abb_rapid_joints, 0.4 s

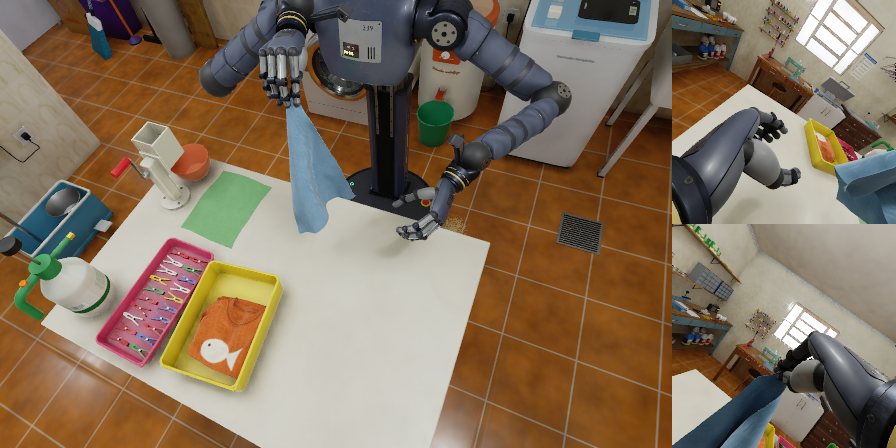R joints 86 12 -51 115 20 -93 55, 547 40 1392, 69 21 -70, 67 19 72, 0, tips 14 45 124, 22 51 126, 5 52 126, -12 46 122, -28 49 110. L joints 4 62 -11 119 50 -24 91, 553 253 1100, 42 -84 -34, -89 -45 0, 58, tips 15 -10 124, 21 -83 125, 4 -83 125, -13 -83 122, -27 -86 109. Torso joints 775. Base. Camera 1034 394 1879, -45 -30 -84, -38 92 -12
T_ROB_R: MoveAbsJ [86.2,12.2,-51.1,114.6,20.5,-93.4,54.6], vmax, fine, tool0;
T_ROB_R: g_MoveTo 0.0;
T_ROB_R: Set_thumb [14.5,45.2,123.6];
T_ROB_R: Set_index [22.1,50.9,125.9];
T_ROB_R: Set_middle [4.7,52.1,125.8];
T_ROB_R: Set_ring [-12.1,46.4,121.8];
T_ROB_R: Set_little [-28.1,49.4,109.6];
T_ROB_L: MoveAbsJ [3.8,61.9,-10.6,118.6,49.5,-24.4,90.9], vmax, fine, tool0;
T_ROB_L: g_MoveTo 57.7;
T_ROB_L: Set_thumb [14.7,-10.3,124.0];
T_ROB_L: Set_index [21.5,-83.3,125.3];
T_ROB_L: Set_middle [3.6,-82.7,125.0];
T_ROB_L: Set_ring [-12.7,-83.4,122.0];
T_ROB_L: Set_little [-27.2,-85.8,109.2];
Set_torso [774.7];
Set_base [0.0,0.0,0.0];

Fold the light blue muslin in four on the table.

T_ROB_R: MoveAbsJ [86.3,12.2,-51.0,114.6,20.5,-93.4,54.6], vmax, fine, tool0;
T_ROB_R: Set_thumb [19.7,77.2,105.9];
T_ROB_R: Set_index [18.5,29.9,115.8];
T_ROB_R: Set_middle [5.0,41.1,120.0];
T_ROB_R: Set_little [-28.0,49.4,109.6];
T_ROB_L: Set_thumb [14.8,-9.8,124.0];
T_ROB_L: Set_index [21.5,-83.1,125.3];
T_ROB_L: Set_ring [-12.7,-83.6,122.0];
T_ROB_L: Set_little [-27.8,-85.7,109.7];
Set_base [0.1,0.0,0.0];
